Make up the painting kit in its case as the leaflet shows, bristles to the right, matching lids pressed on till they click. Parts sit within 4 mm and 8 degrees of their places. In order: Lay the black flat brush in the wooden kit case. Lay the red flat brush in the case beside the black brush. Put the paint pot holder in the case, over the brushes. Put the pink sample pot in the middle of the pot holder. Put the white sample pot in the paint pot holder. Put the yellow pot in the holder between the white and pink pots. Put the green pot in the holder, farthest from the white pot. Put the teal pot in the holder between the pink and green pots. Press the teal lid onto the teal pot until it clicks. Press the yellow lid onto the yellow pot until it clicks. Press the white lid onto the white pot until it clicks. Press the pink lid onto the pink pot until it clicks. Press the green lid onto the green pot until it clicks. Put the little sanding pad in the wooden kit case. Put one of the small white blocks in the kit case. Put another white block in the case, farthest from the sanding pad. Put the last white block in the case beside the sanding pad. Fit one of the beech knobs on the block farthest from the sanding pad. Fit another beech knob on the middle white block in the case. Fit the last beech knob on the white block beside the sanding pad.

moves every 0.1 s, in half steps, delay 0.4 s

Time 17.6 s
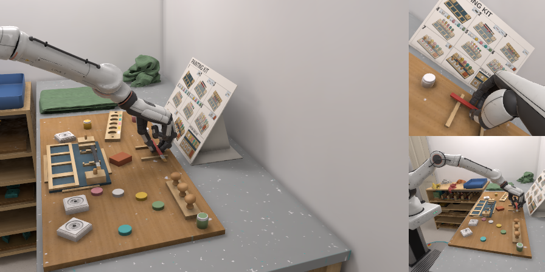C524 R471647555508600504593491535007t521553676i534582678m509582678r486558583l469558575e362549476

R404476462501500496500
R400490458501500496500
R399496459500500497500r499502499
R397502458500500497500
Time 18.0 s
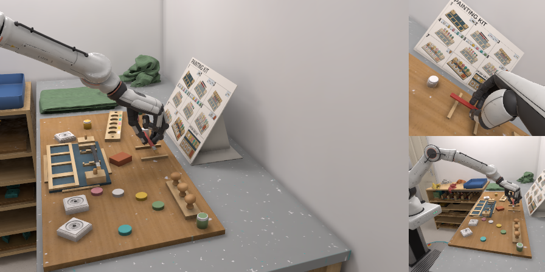C524 R457638550512599505593487534007t521553676i534582678m509582678r486559580l469559573e352535471

R397506458500502497500
R399512459500500497500
R404518459500500497500
R420528464
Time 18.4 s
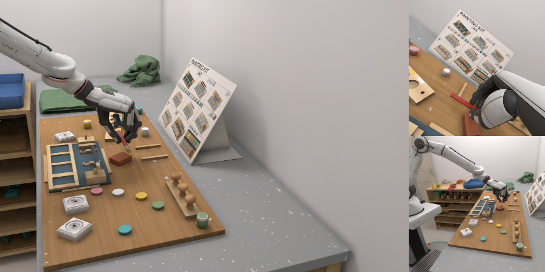C524 R439637542515599507592483534007t521553676i534582678m509582678r485561579l469559572e338522462

R447536477
R470532487
R489516494
hold
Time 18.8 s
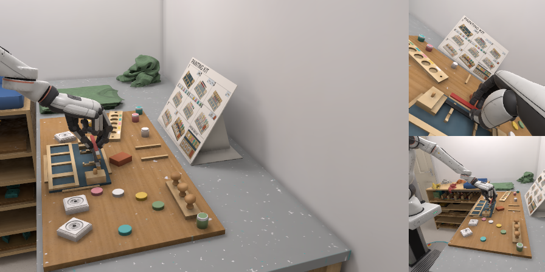C524 R419640535519598508592480533007t521553676i534582678m509582678r485561579l469559572e327516456

hold
hold
hold
R499500499
